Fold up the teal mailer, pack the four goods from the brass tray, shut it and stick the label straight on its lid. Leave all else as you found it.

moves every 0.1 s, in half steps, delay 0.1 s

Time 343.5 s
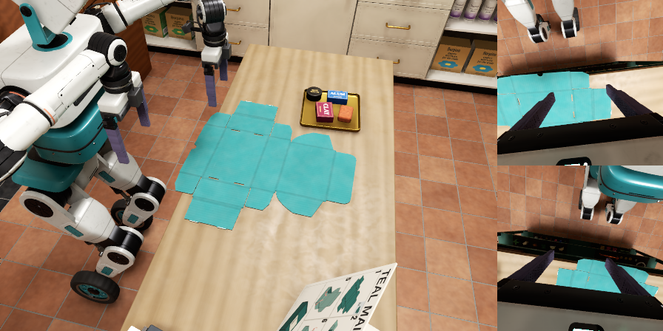C547 R424680431500600500520500598128e387625367 L472696506500600500519500598128e443639574

hold
R500496500 L500496500
R500484500e500484500 L500484500e500484500
R500470500e500468500 L500470500e500468500
R500458500e500458500 L500458500e500458500
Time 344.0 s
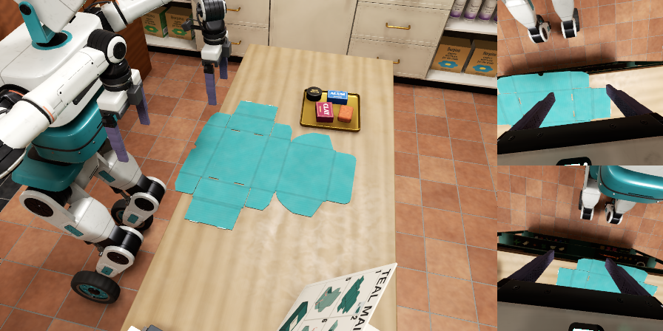C547 R424677431500600500520500598128e387624367 L472693506500600500519500598128e443638574

R500448500e499456502 L500448500e498454499
R500452500e499458502 L500450500e498458499
R500460500e500462500 L500460500e500462500
R500462500e501462498 L500464500e500462500
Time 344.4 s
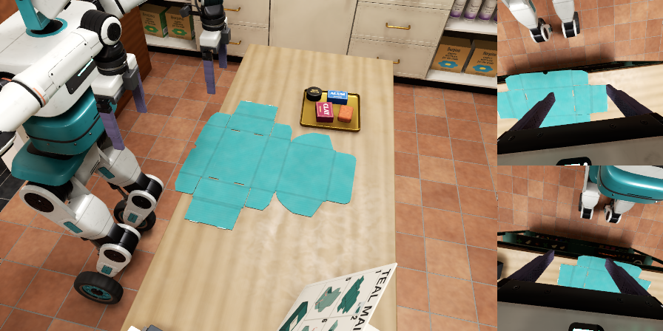C547 R424667431500600500520500598128e387615367 L472683506500600500519500598128e442629574

R500462500e500460500 L500462500e500460500
R500462500e500460500 L500462500e500462500
R500462500e500462500 L500462500e500462500
R500462500e500462500 L500462500e500462500
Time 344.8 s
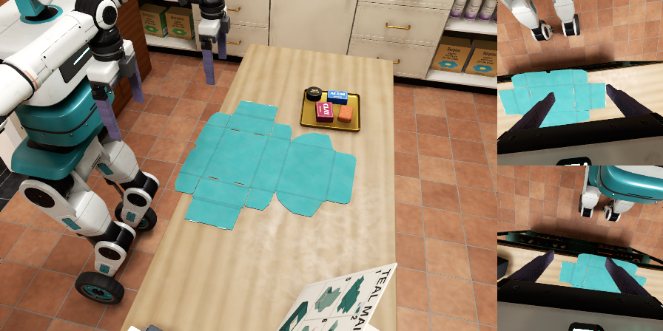C547 R424659431500600500520500598128e387606367 L472674506500600500519500598128e442620574

R500462500e500462500 L500462500e500462500
R500468500e501464498 L500468500e502464501
R500480500e501470498 L500480500e502472501
hold
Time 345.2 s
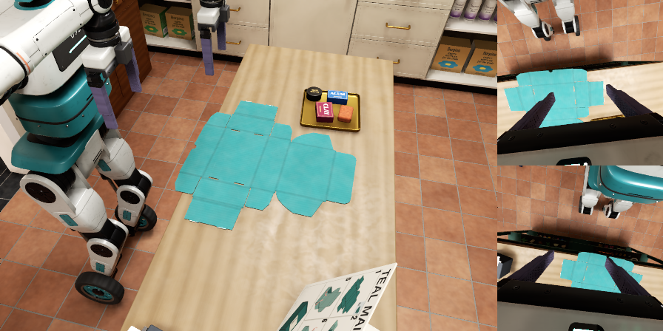C547 R424651431500600500520500598128e387598367 L472667506500600500519500598128e442612574

hold
hold
hold
hold
B503500500
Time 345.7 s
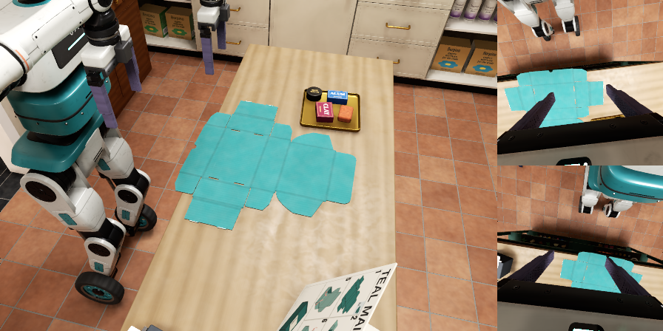C547 R424651431500600500520500598128e387596367 L472667506500600500519500598128e443610574

B514500500
B528500500
B536500500
B533500500
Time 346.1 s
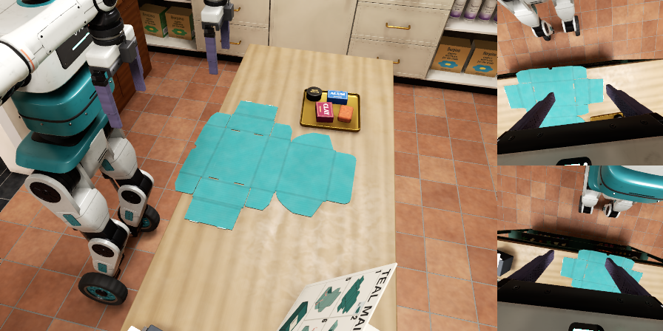C547 R429651430501600500520500598128e392596366 L477666505501600500519500598128e448610573

B520500500
hold
hold
hold
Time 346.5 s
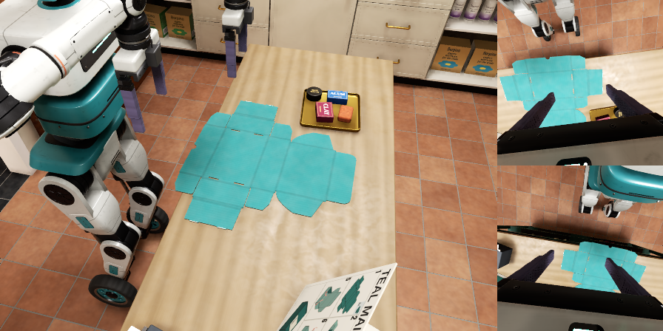C547 R440651428499600500520500598128e402596364 L488667502500600500519500598128e458610571

hold
hold
hold
R501502498500504500488 L500500500500496500488
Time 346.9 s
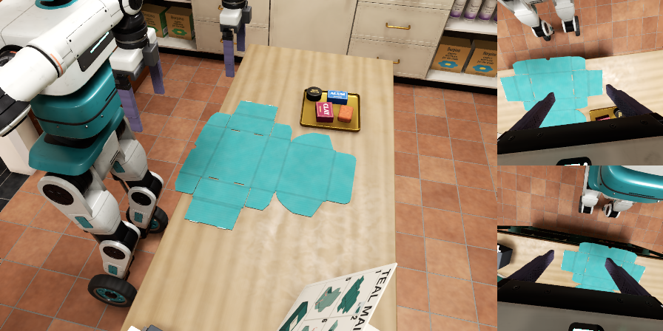C547 R439651428500600500520500598128e401596364 L487667503500600500519500598128e457610571

R511512491498520499500 L508508499498482499500
R525524479500540497464 L518520500500462497464
R540540468500564494500 L530530502498438496500
R550550459501584493460e490514487 L538536498495420493460
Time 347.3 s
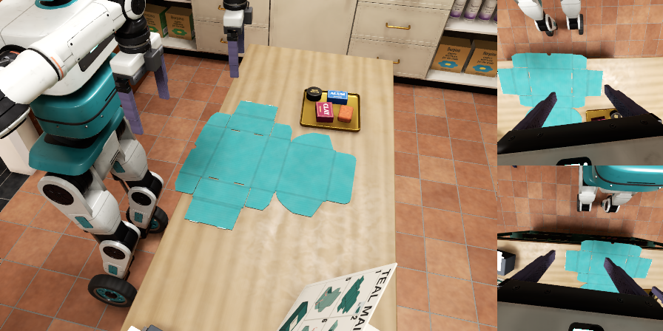C547 R441654426501600500534500594111e401597363 L488669503501600500505500600109e458611571

R554554454502592491477e489512488 L544540501495412493500
R554554454503594490473e493514489 L541540501492410494474
R554556454503594490500 L541540501492410494500
R556556456505594488473 L541540501490410494474
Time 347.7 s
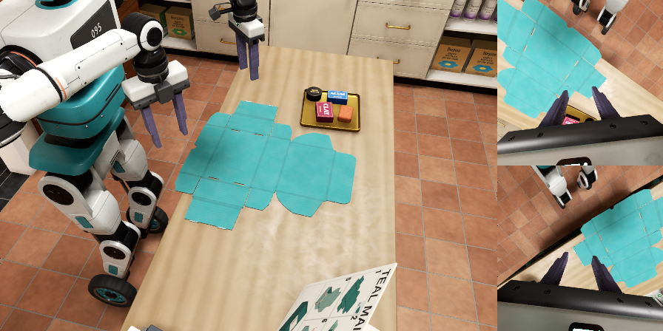C547 R451664418505600499580497560059e400600360 L496676503505600499451504587059e458614570

R558556460506594490500 L543540499490412494500
R560556467509592489476e514514502 L543538499488412495476e502510494
R565556476509592489500e523510509 L543538499487410494500
R568556487510592488500e534514516 L541540501485410496500
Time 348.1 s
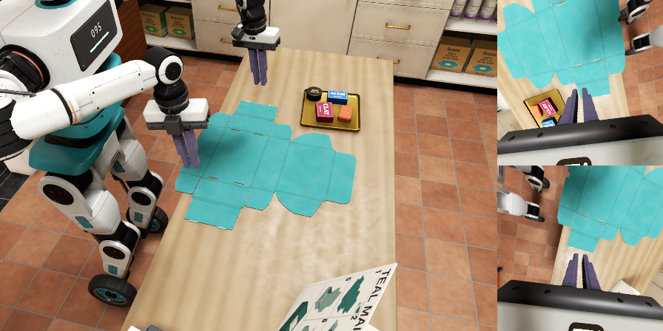C547 R465678407511599497598489483000e402604360 L506686503511599497405512529001e460617569

R571554497512592486500e540516521 L541542501483412496500
R571554503512592486500e543516526 L541540501483412496500
R571554505514592486500e547516532 L541540501483412496500
R571556505516592487500 L543538499483412496500
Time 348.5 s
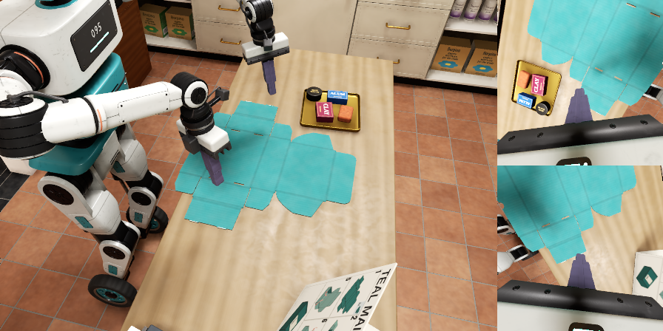C547 R480690406517598495563486423000e411608364 L515695503517598495409514462000e461620567

R573554504517592486500 L543540499480412496500
R570554504517588486500 L541538501479416498500
R556544505516572487500 L533532501481432497500
R541530504512552489500 L523522498487452497500
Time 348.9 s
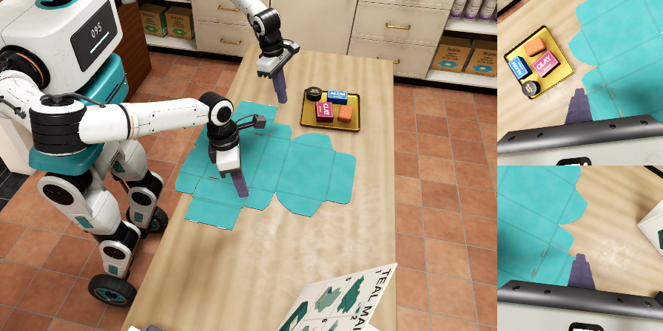C547 R494701406521598494506492400000e421614372 L524703503522597494446507416000e463626564

R521514502506528492500 L511510499494474498500
hold
hold
hold
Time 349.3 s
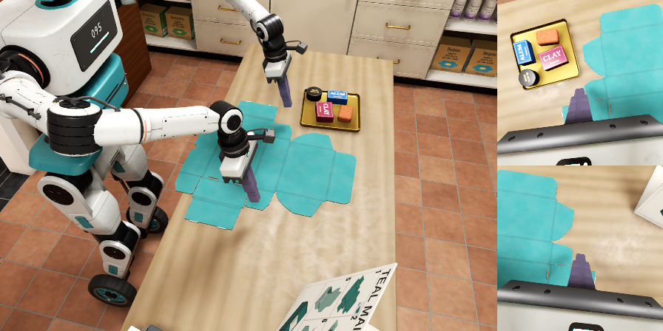C547 R501707406525597493473500404000e424617374 L528707503525597494474500404000e463628563

R500520503 L500522503
R502546504 L502546504
R502576507 L502576507
R501590508 L502590507
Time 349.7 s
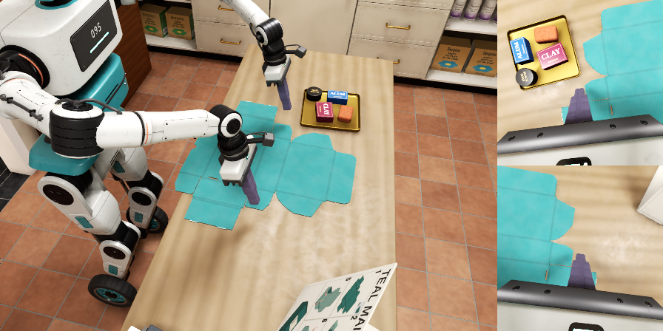C547 R501711407525597493474500404000e425619375 L528711503525597494473501404000e463630563

R500572506e516530516 L500572506
R502542504500500500500 L500540503498500499500
R502520501 L500520503
hold
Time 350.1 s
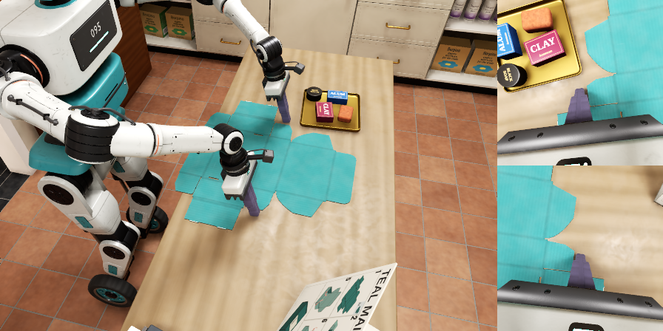C547 R501724408525597493473500404000e428625378 L528724504526596493473500404000e463637562

hold
R504512514 L496512492
R509504521 L496504481
R514502512 L500502466
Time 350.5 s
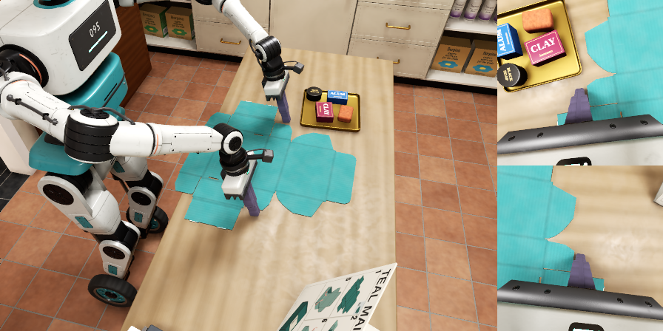C547 R501724408525597492473499404000e428625378 L528724504526596493474500404000e463637562

R517502489 L506502455
R522500456 L515502442
R525500443 L519500427
R523502448 L518502429
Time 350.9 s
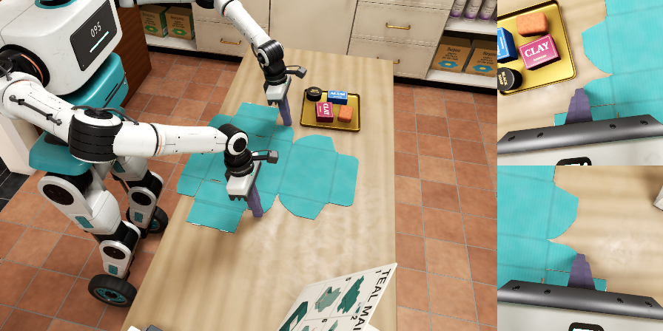C547 R504724405524597493474499404000e428626378 L529724499525597495474502403000e465637555

R516500466 L511502449
R511502483 L504500467
hold
hold
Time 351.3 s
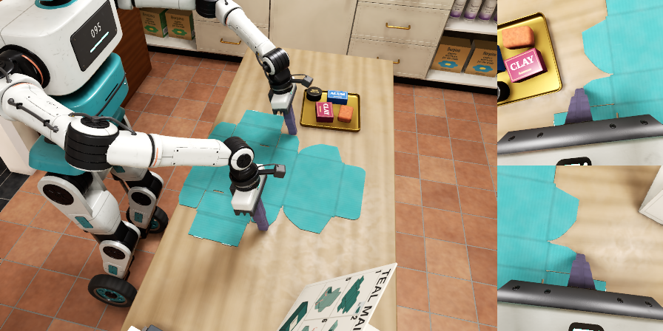C547 R507724396524597493473500404000e427628376 L533724489525597495474502404000e466639545

hold
R500500506
R499500504 L498500487
R498490506 L498490487
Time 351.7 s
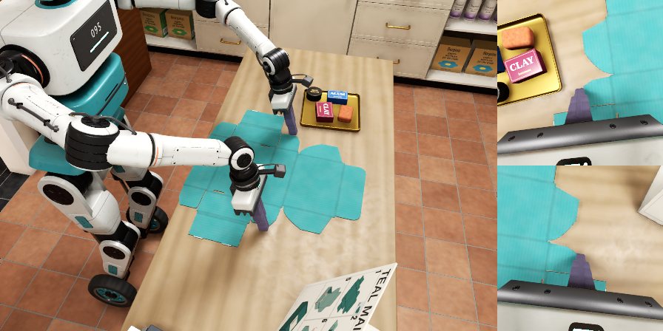C547 R507724396524597493473499404000e427628376 L533724489525597495474502404000e466639545

R499478507 L496478486
R504464514 L494464485
R504458519 L493458481
R506458526 L492458472
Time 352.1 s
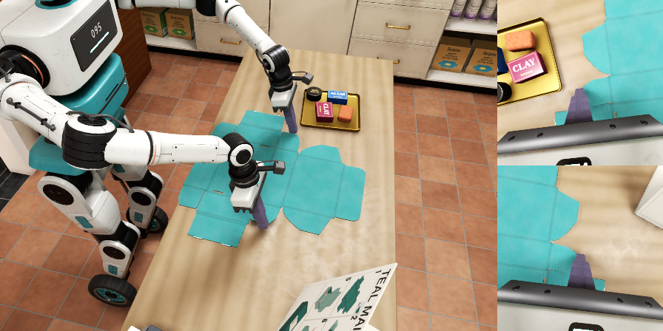C547 R507720396525597492473499404000e426626375 L532720488525597495474501404000e466637545

R508462533 L490464465
R511470546507500498500 L488470456493502502500e504480480
R513478556510500498500 L486478446489502504500
R515492563513498498500 L483492436486502504500
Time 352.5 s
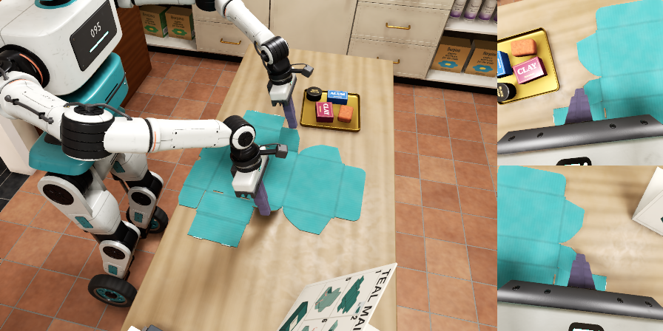C547 R509712401525597493473500404000e427622377 L531712483525596493474500404000e466632543

R516502561515500497500 L483502436486500504500
R516506561517500496500 L484506439486500504500
R515512560514500496500 L482512440486500504500
R516528553514500496500 L486528446486500504500
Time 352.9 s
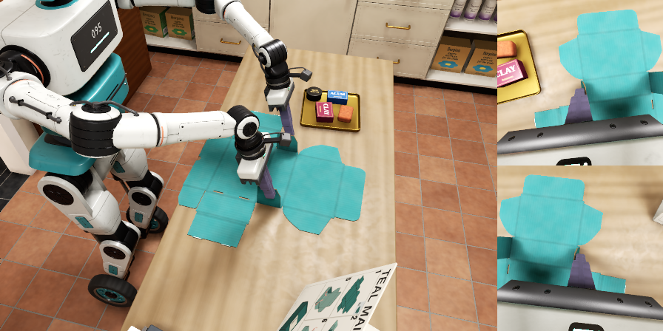C547 R512711415527596503473511404000e430624380 L527711470522596484473490404000e466633539

R514538546514500496500e513524516 L489538454486500504500
R508544531510500498500 L492544469490500502500
R504542519505500497500 L494542479492500501500
R502528510 L498528490
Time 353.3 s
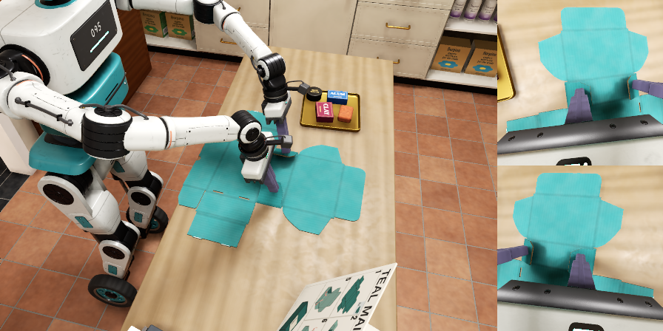C547 R515719424529595511473519406000e432629384 L525719460520595475474481405000e466639534

R500506503 L500506497500500500500
R496478502500498503500 L496478502503500503500
R488450498498498506500 L489450507505500504500
R475420492496500507500 L482420519507502504500
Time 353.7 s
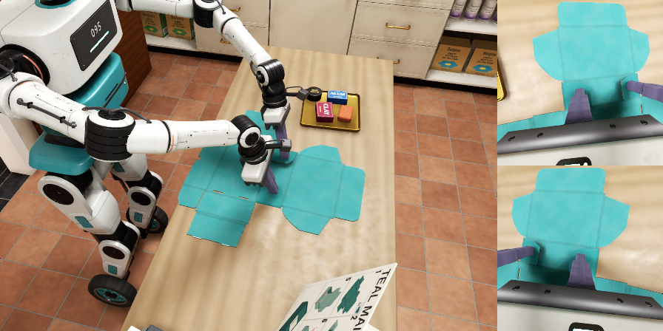C547 R515720426530595512474520406000e432630384 L524720459519595475474480406000e465640534

R459406486495500512500 L473406535510502506500
R435432466494500513500 L461432564511500509500
R410470448494498513500 L449470591511500509500
R396498443496498515500 L439498600511502509500
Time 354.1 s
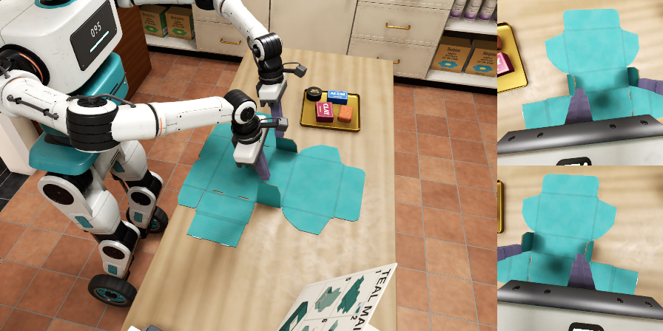C547 R506703422523597509473515405000e428619379 L518703467515597480474485405000e466629542

R389512451496498515500e443482444 L429512597511502509500
R385526466494500513500 L419526586512500510500
R385534478494500513500 L413534578512500510500
R384536483496498515500 L408536574512502510500
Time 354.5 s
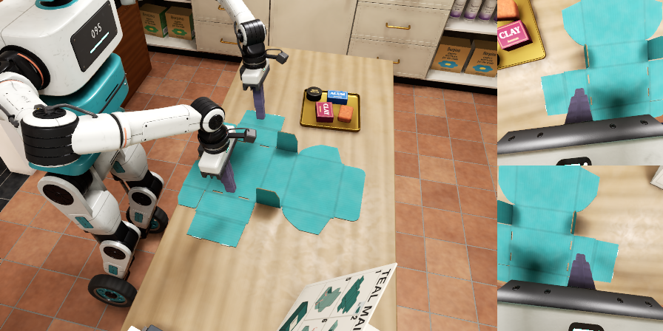C547 R482705412514599505473509404000e415615366 L503705487510599488474491404000e464627562

R387540485496498515500 L408540572512502510500e478500557
R403558488494500513500 L420560561511500509500
R424574491494500513500 L440576546511500509500
R456566497497500510500e505540497 L465568526508502509500
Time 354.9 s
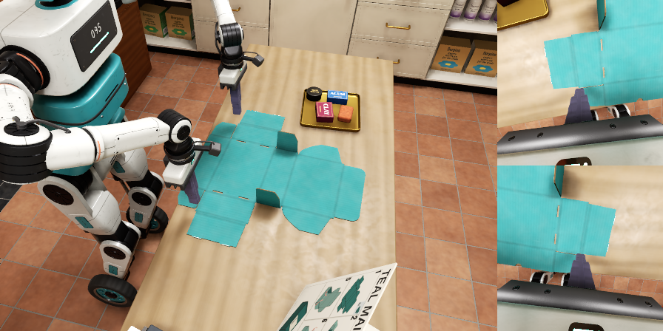C547 R459715409505600502473503404000e407618359 L485714502504600496474497404000e459629574

R484546500499500507500e508534499 L486544507506502505500
R497522500 L496522502
hold
hold
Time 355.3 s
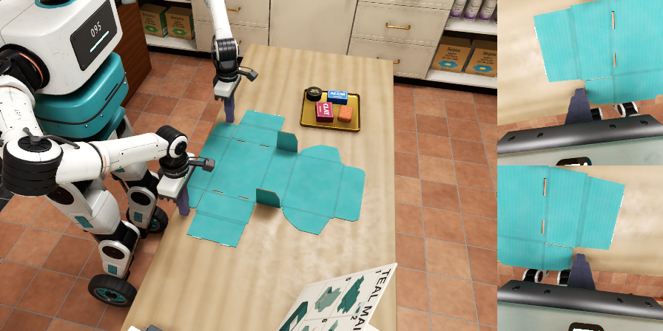C547 R453725409500600500473500404000e408624359 L480725505500600500473500404000e460633573

R504502511 L498500490
R505500522 L494498479
R503490518 L496490483
R501478511 L498478490
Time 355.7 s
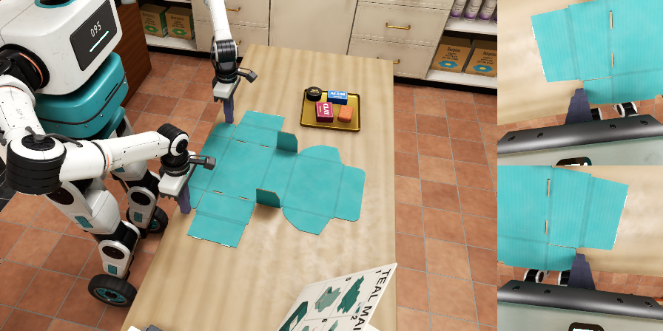C547 R454725411500600500473500404000e410624360 L479725503500600501473501404000e460633571

R504464514 L494464485
R506458518 L494460479
R508460525 L492462472
R508466533 L490464465496500502500
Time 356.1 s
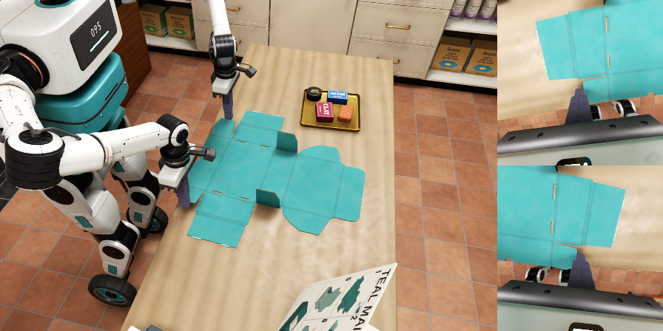C547 R454720412499600499473499404000e410621360 L479720503501600502473502404000e461630571

R512472544507498498500 L486472454492500504500
R514480554511498496500 L486480446489500504500
R518492562514498496500 L483494436485500506500
R518500560515500497500e518502515 L485502437485500506500
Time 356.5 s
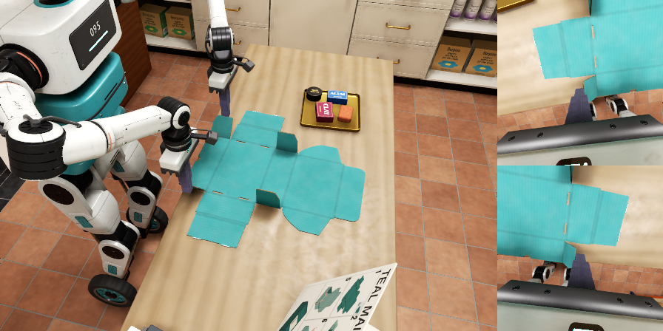C547 R456711420501600502473502404000e412618362 L477711494500600498473498404000e462627567

R518504560517500496500 L484504439485500503500
R516514558515500494500 L484514442485500503500
R514528554514500496500 L486528449486500504500
R512538547514500496500 L489538454486500504500e504522483
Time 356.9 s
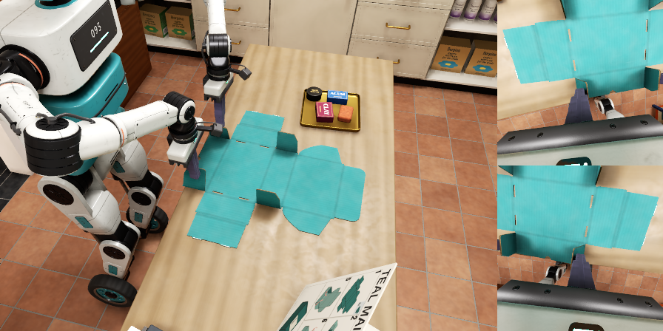C547 R460713433503599512473513405000e417620366 L473713481496599488473487404000e464631562

R508544533510500498500 L492544467489500501500e502524488
R504542519507500498500 L494542479494500500500
R502528507 L496528492497500500500
R502508501 L500508497
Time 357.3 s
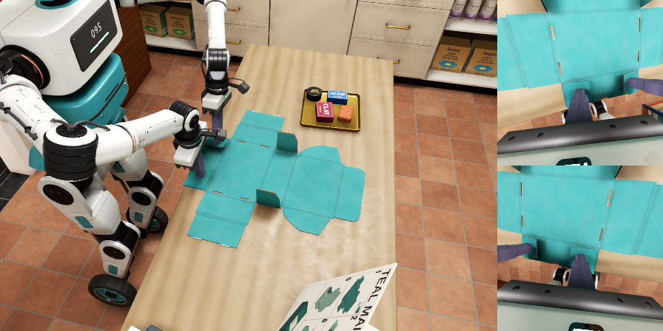C547 R462722440505598520473520406000e421627369 L471722474495598481474480406000e464636559

R503486500 L503478503
R504464501501500498500 L506450508
R506438502504500498500 L514420514503500500500
R510422506 L521404525506500500500
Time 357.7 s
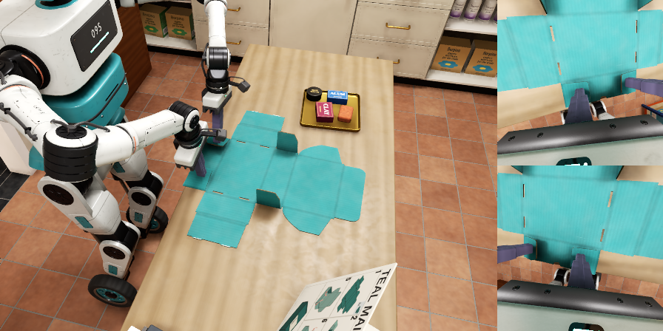C547 R462720440506598520474521406000e420626368 L472719474495598480474479406000e464635560

R522420508503498500500e496462502 L538422551507500498500
R538432511506498500500e507470514 L555454575510500498500
R560464516 L563482590511500499500
R574496521503500500500 L565500594513500498500
